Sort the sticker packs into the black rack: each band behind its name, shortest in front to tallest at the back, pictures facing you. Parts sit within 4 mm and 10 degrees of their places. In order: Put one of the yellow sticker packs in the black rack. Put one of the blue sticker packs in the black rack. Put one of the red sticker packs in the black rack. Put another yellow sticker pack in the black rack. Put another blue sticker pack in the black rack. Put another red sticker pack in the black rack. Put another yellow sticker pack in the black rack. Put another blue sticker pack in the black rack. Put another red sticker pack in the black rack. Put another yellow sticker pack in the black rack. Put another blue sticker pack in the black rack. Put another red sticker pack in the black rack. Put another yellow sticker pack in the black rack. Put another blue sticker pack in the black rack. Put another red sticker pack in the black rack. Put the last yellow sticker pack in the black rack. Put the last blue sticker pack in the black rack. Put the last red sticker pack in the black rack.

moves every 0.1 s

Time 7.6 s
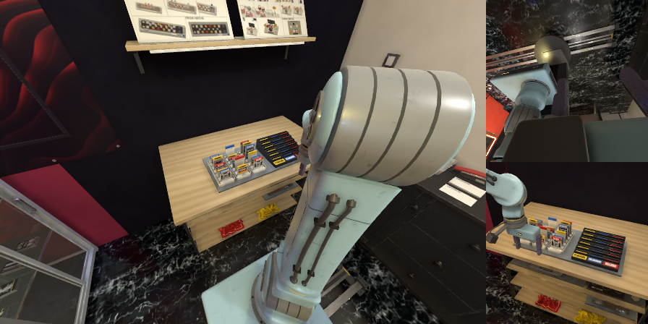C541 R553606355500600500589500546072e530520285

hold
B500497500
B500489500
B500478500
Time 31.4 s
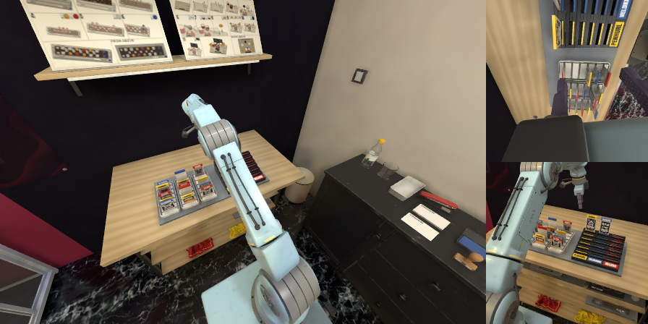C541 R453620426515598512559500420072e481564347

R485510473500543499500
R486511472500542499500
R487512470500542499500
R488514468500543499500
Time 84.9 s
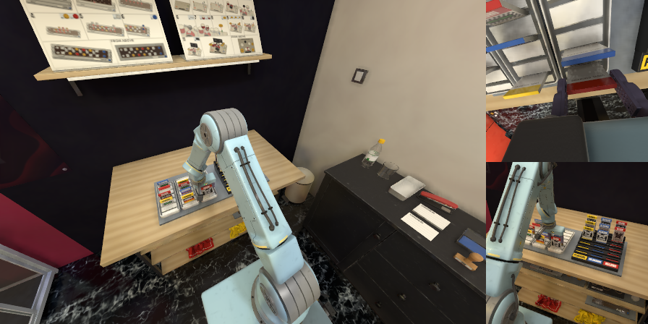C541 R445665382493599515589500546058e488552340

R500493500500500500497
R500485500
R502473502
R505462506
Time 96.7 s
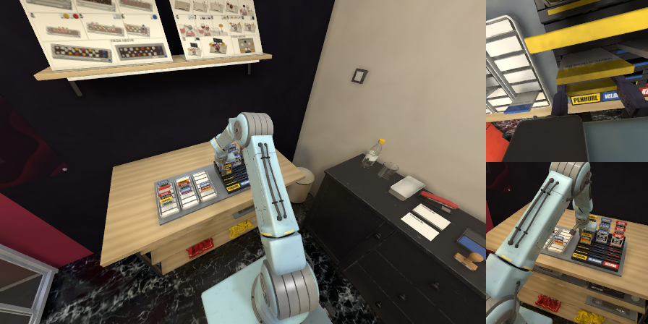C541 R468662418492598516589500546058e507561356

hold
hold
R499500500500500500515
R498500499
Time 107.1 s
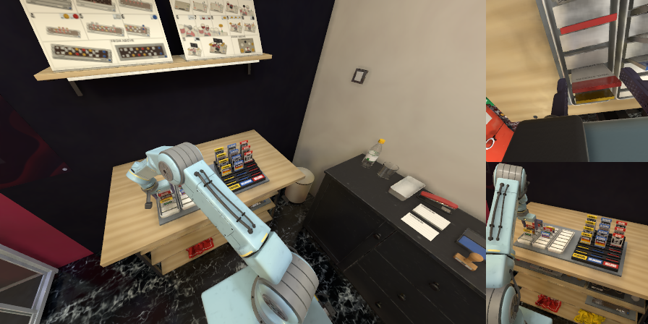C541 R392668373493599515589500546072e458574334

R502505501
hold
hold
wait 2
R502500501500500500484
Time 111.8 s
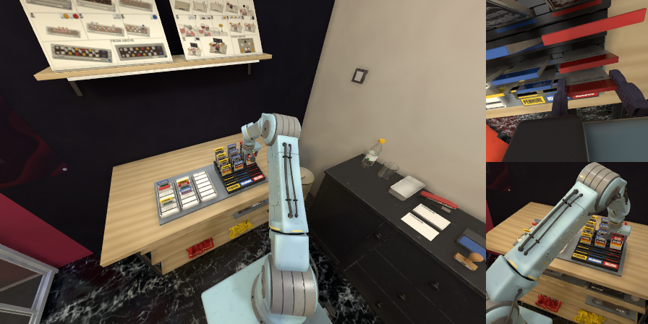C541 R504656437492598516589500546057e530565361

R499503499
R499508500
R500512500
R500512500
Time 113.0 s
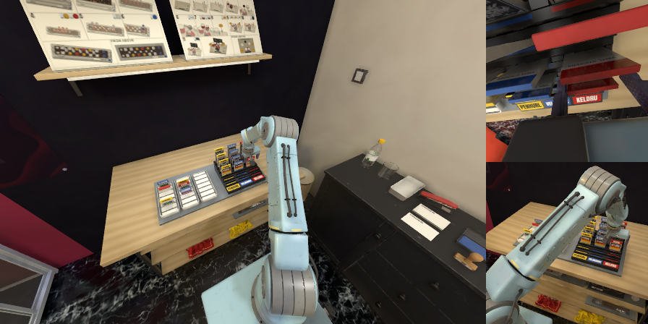C541 R503662436492598516588500547072e529568363

R498492499
R499486499
R498476499
R495470497
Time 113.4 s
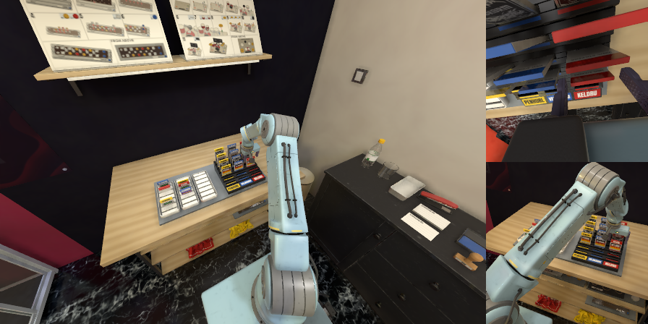C541 R502656436492598516588500547072e529564360

R487471491
R477475485
R466479478
R459484473
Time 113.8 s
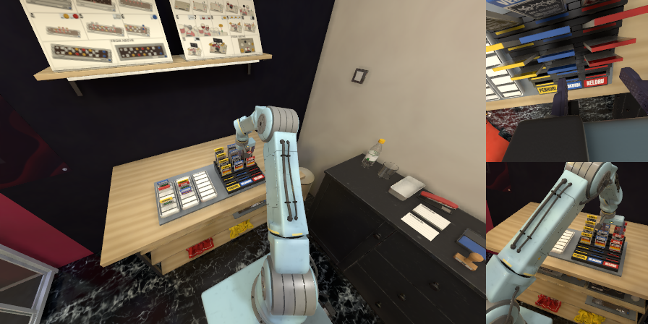C541 R493644429492598516588500547072e524556354

R455488471
R455491471
R454494470
R453496470
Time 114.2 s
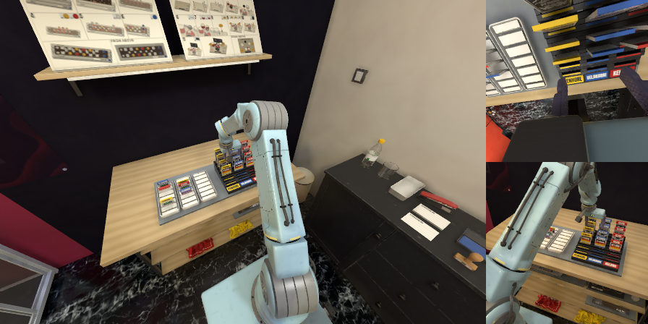C541 R473640416492598516588500547072e513549347

R453498470
R453499470
R454501470e476498489
R454502470e476500490
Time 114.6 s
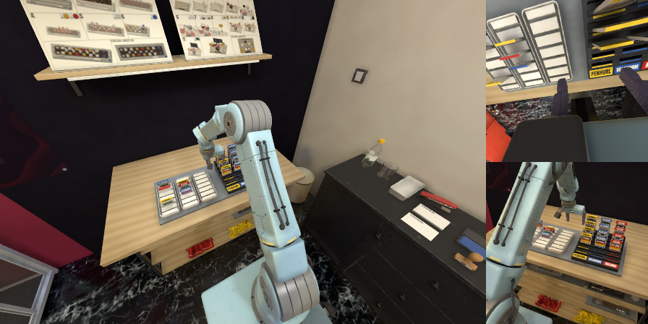C541 R455639405492598516588500547072e501547341

R453503470e473501489
R453504470e472503489
R453506471e471506490
R454507471e470508490
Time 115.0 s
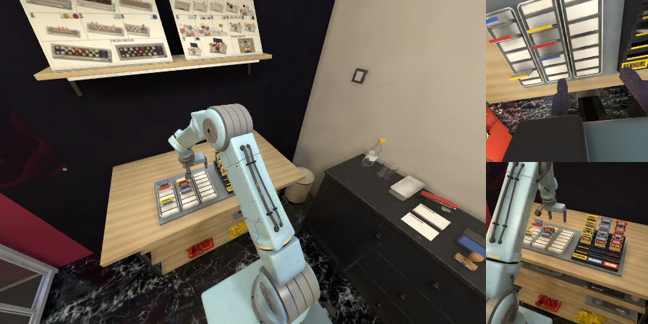C541 R435641391492598516588500547072e489548336

R455509471e470509490
R455512471500500500500e469512491
R455515472
R455518472
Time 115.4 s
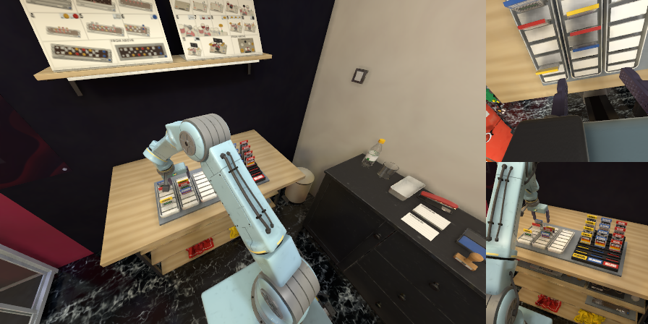C541 R412646377492599515589500547072e476553332

R459523473
R464528477
R475531485
R485532491500500500500
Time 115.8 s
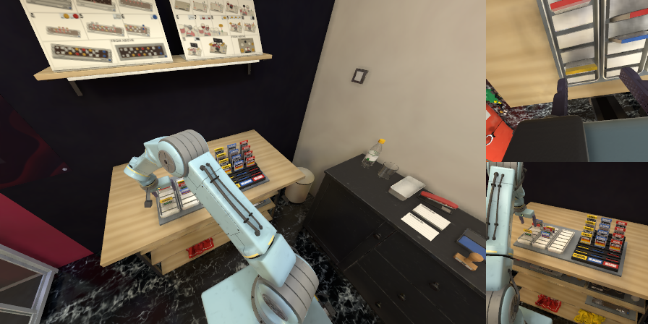C541 R398656368492599515588500547072e463563329

R493531496
R498529499
R502521501
R504513501
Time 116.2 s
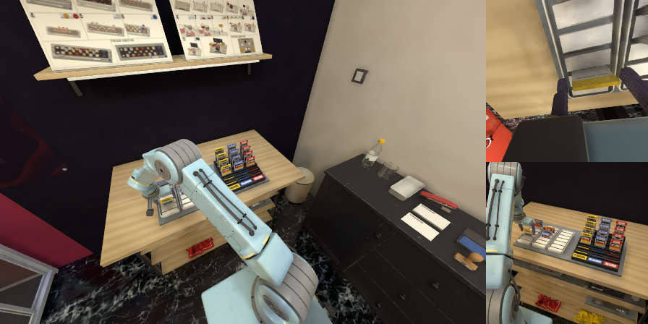C541 R396670366493599515589500547072e458570330

R502505501
hold
R500500500
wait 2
R501500501500500500484
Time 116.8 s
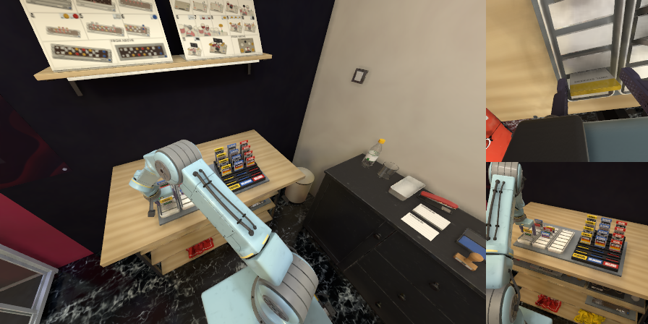C541 R396672366492599515589500547072e458570331

R503500501
hold
R501499500
R500494500500500500497
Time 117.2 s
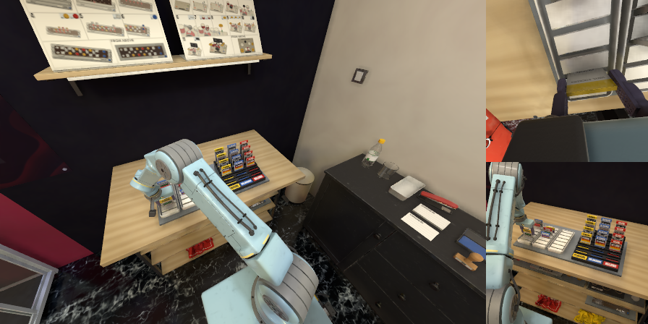C541 R397671366492599515589500547058e458570331

R500487500
R501477501
R505470503
R514469508
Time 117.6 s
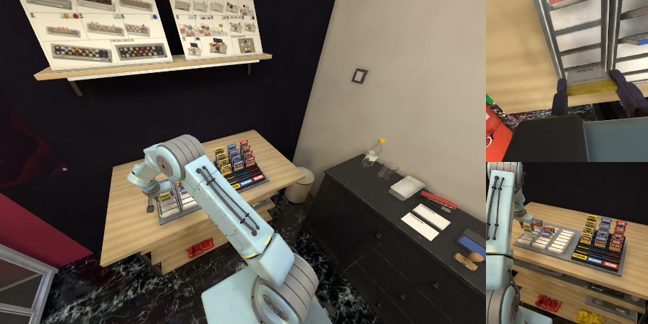C541 R398662367492599515589500546057e462565330

R523472513
R534476517
R541479520e533478509
R545483521e534480510
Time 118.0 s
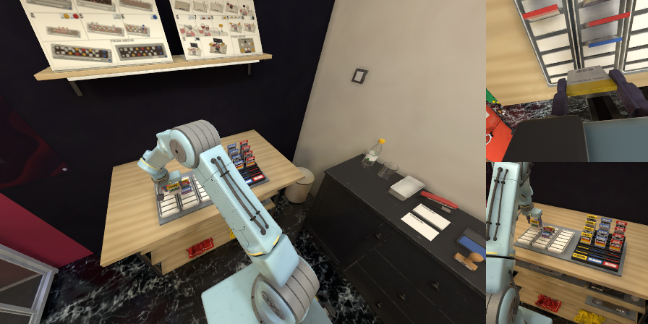C541 R411652374492599515589500547057e473555332

R547487523e533483509
R546490522e531486508
R546493523e531488508
R546495524e530491509
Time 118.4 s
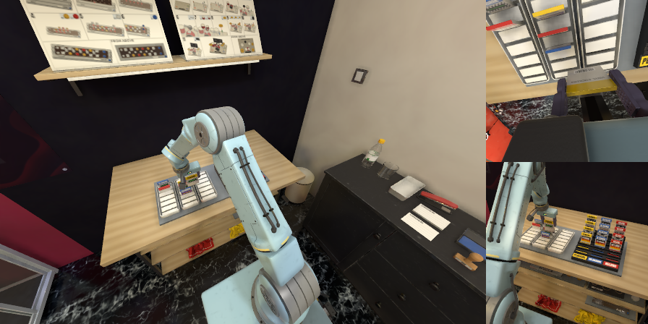C541 R432647384492599515589500546057e488548335

R546497524
R547501525
R545503526
R545507528
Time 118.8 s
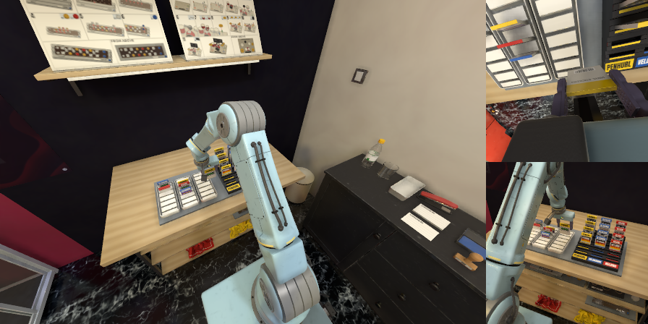C541 R452647395492599515588500547057e500547340

R543511528
R536517528
R529521526
R520523520
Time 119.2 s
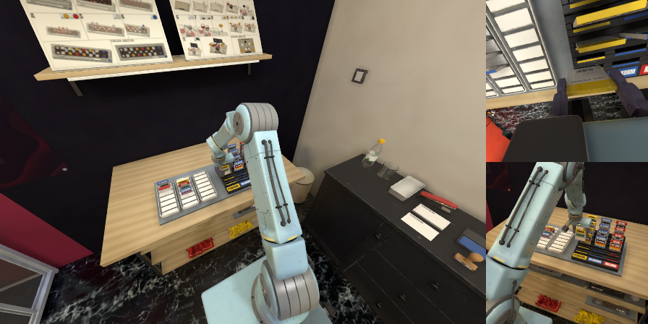C541 R467652406492599515588500547057e508552348

R510521512
R503517505
R501511502
R500505500
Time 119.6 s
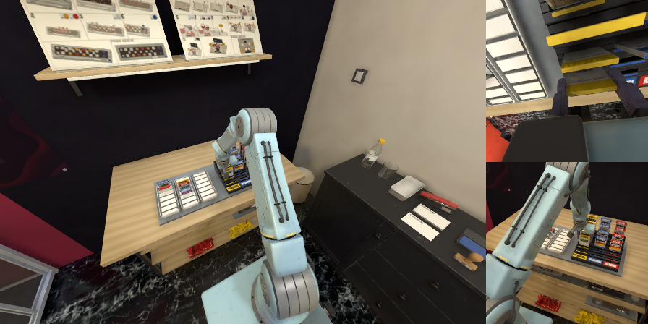C541 R471661411492599515588500547057e509556352

hold
hold
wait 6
R499501500
R500504499
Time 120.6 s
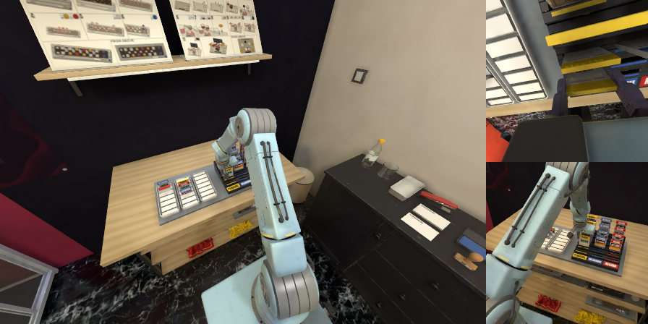C541 R471662411492599515589500547057e508557353

R500508499
R500512500
R500512500
R500509500
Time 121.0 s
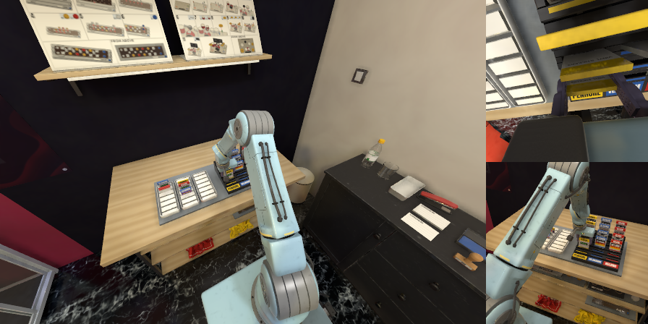C541 R471666411492599515589500546057e508559354

R500504500
R500502500
hold
hold
R499500499500500500515
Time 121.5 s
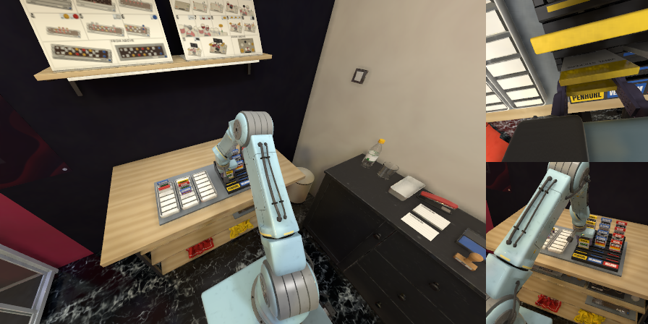C541 R471667411492599515589500547057e507560355

R498500499
R498499499
R498497499
R498492499
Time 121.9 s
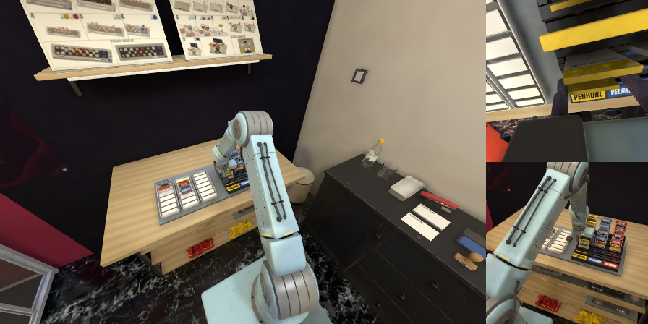C541 R470667410492599515589500547072e507559354

R499486499
R499475499
R496468497
R486468493501500500500
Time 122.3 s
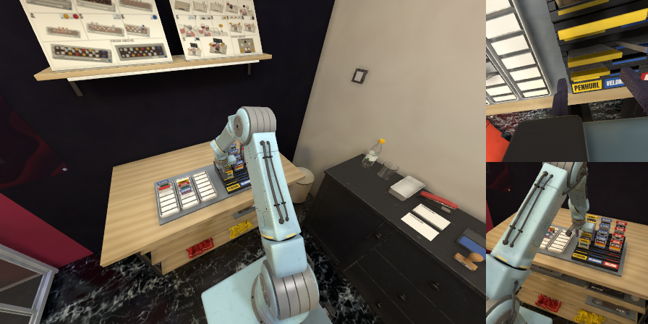C541 R469657409492598516589499546072e508554350

R475471489e493486485
R463477488501500501500
R454480488502500502500
R447486489503500501500
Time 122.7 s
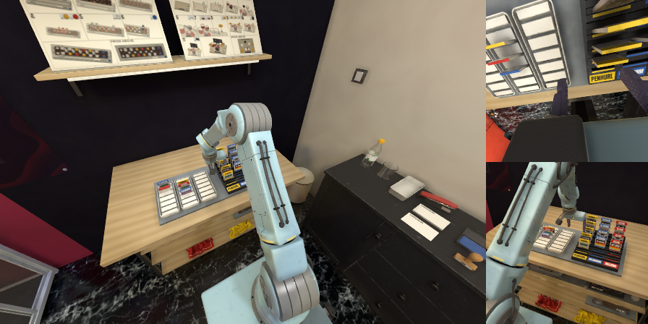C541 R454646404491598518589500546072e502549344

R446490490503500501500
R446494492502501501500
R445496493502500502500
R444499493503500502500
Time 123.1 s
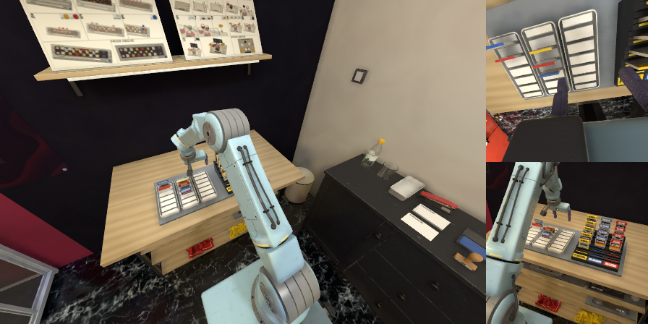C541 R433643401490597521589499546072e487553341

R445502494503500501500
R444505495503500501500
R446508496503500502500
R446512496503500502500
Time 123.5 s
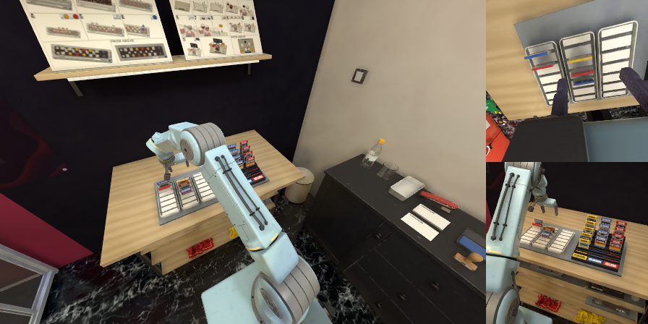C541 R406645398488596526589499546072e472563339

R448516496503500501500
R452523496502500501500
R458528497502500501500
R470531498
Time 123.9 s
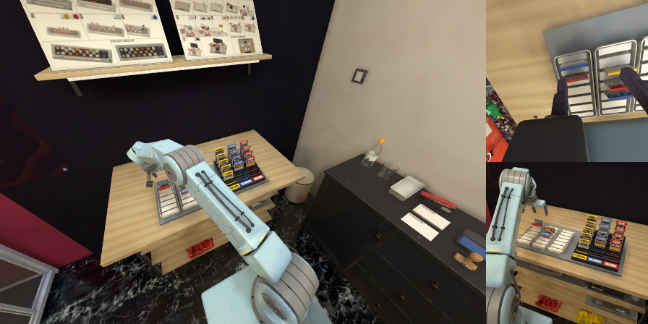C541 R387653396487595528589499546072e456582338

R482533499501500501500
R492532500
R498530500
R502522500
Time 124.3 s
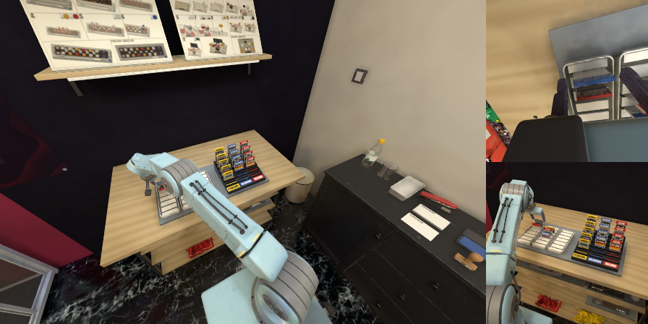C541 R380667396486595529589499546072e451593338

R503513501
hold
R501502501
hold
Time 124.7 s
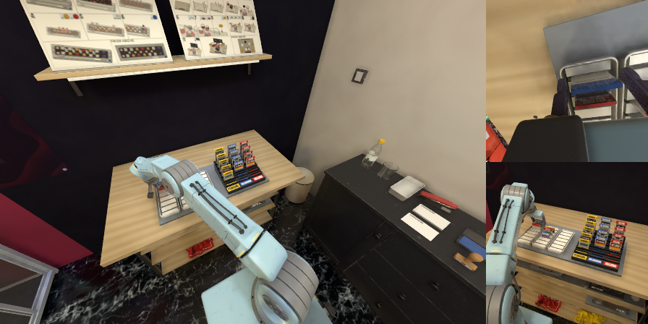C541 R380672396486595529589499546072e451594339

hold
hold
R502499501500500500484
R504499502
hold
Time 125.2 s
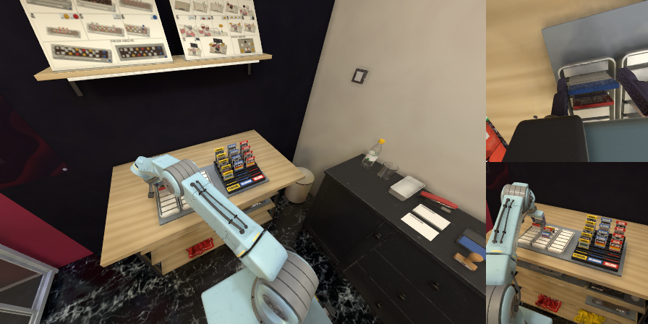C541 R381672396486595529589499546069e452594339

R501499500
R500494500500500500497
R501487500
R503477500
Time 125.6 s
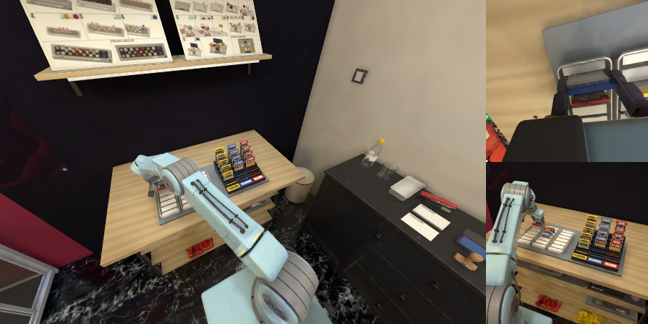C541 R382669396486595529589499546058e453592339

R506469501
R516465503e517470502
R527466505
R537469507
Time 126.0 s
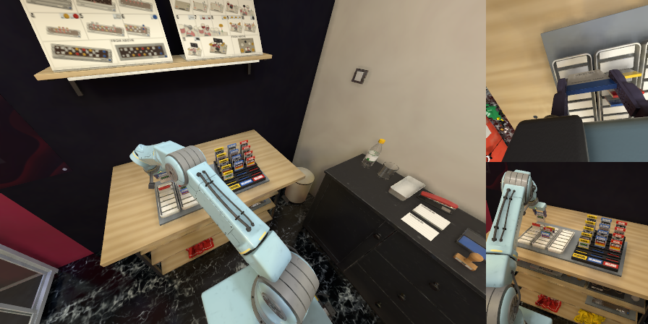C541 R389654398486594530589499546058e460579339

R542473507
R546477509
R549479510
R550482510
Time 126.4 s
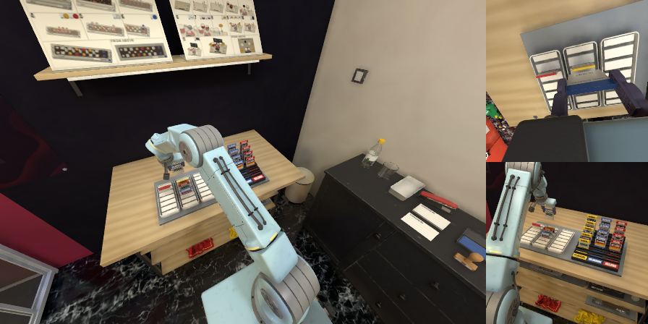C541 R408644402485594530589499546058e474562340

R550484510
R550486510
R550488510
R551490511
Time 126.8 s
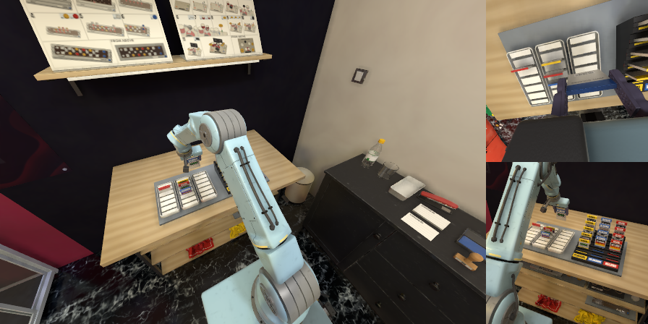C541 R430637406485594530589499546058e489551340

R552492511499500500500
R550494511
R551496512e536490504
R551499512e535493504
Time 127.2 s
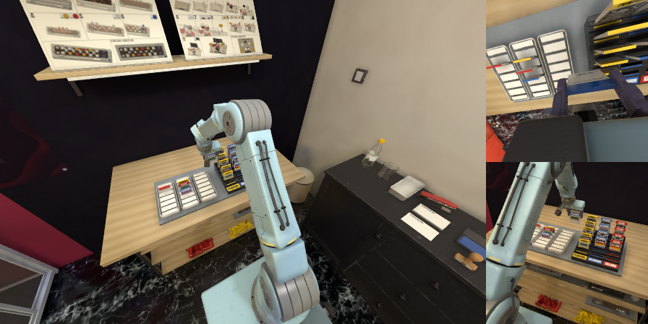C541 R453635411485595529589500546058e504546341

R552503512
R551508511
R549512512
R544520511
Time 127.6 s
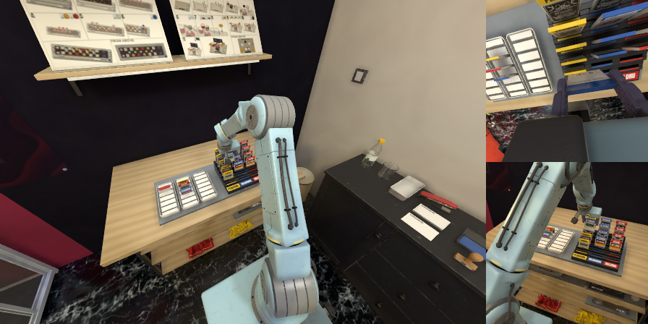C541 R475638417485595529589500546058e518545343

R537527509
R527533507
R518537505
R510536503
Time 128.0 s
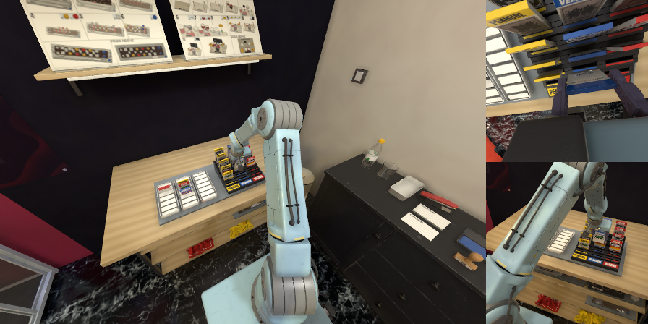C541 R488652420485595529589500546058e524551349

R504528502
R501520500
R500512500
R500505500
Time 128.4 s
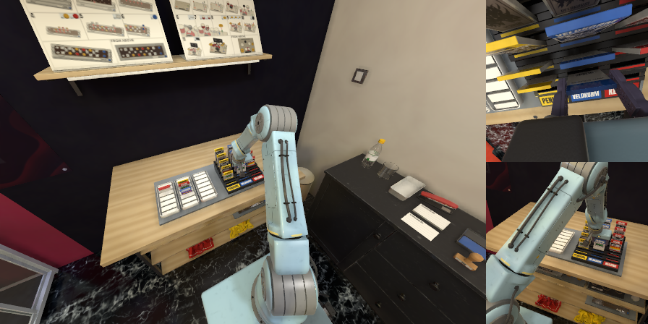C541 R489661420485595529589500546058e523555354

hold
hold
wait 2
R499501500
R499503500
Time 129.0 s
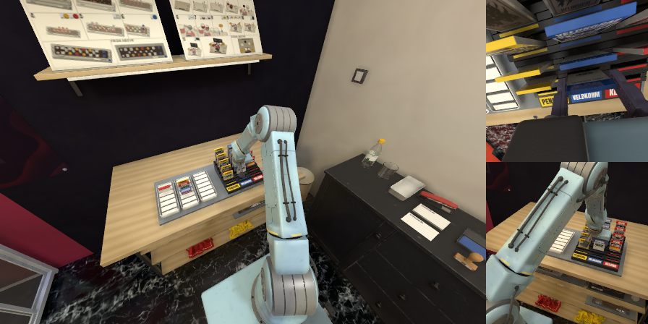C541 R489661421485595529589500546058e522556354

R499508501
R500511500
R500512500
R500509500
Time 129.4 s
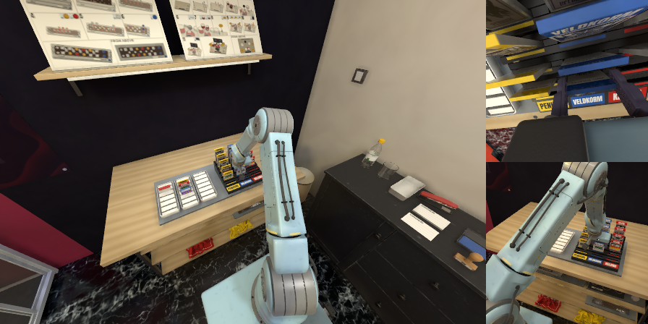C541 R489666421485595529589500546058e522558356

R500505500
hold
hold
hold
R499500500500499500515
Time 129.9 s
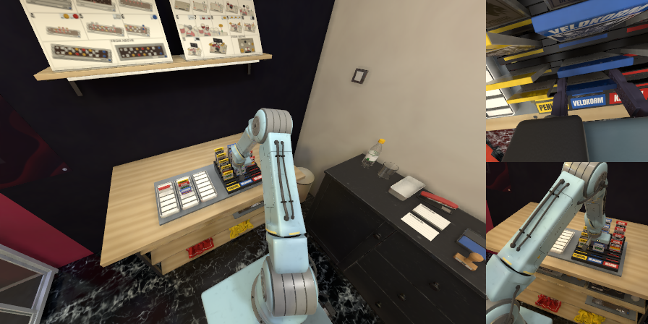C541 R488667421485595529589500546058e521559356

hold
R498499499
R498497498
R498492499
